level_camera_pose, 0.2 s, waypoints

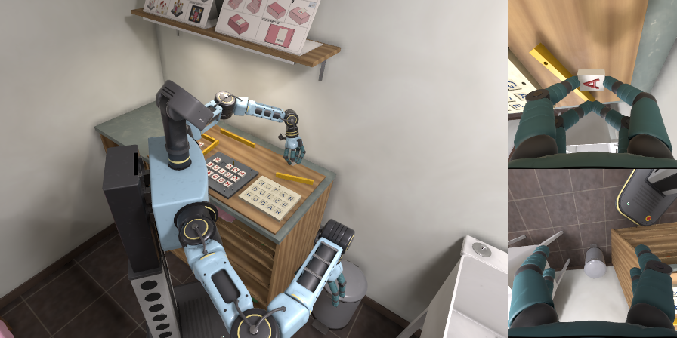R 234 804 459, -1 100 0, -73 0 68, 112, tips 19 -66 131, 19 66 131, -19 66 131, -19 -66 131. L 248 880 1135, 22 95 -21, 72 -2 69, 27, tips 19 20 130, 19 -23 131, -19 -5 125, -19 5 125. Base. Camera 967, 3 64 77, 100 -5 0
R558701365499600500427500568112t500500500i500500500m500500500r500500500 L562720534522595479572498569027t500500500i500500500m500500500r500500500 B500500500

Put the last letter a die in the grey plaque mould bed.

R558701365500600500427500568112 L529713531499594466599497488013t500472487i500542476m500521486r500479486
